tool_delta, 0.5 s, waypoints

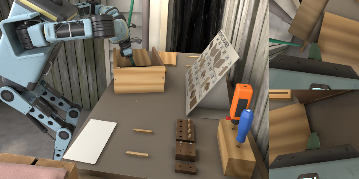R -6 503 1278, 35 94 2, 7 -1 -100, 0. L -35 497 1613, 34 94 6, 10 2 -99, 0. Base. Camera 551, 0 46 89, 100 0 0

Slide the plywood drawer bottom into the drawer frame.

R500499498503500500501 L499512499497500501500 B500500500
